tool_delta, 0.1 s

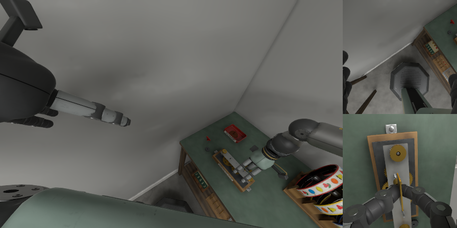R 395 622 190, -14 99 -8, -85 -16 -50, 0, tips 0 -7 144, 23 90 140, 0 5 146, -23 86 142. L -163 159 140, 6 91 42, 99 0 -15, 126, tips 0 76 145, 23 -74 147, 0 -74 147, -23 -74 147. Base. Camera 752, 0 74 67, 100 0 0

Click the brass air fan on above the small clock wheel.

R501499502500500500500t500530478i500500500m500454458r500500500 L500500500500500500500 B500500500
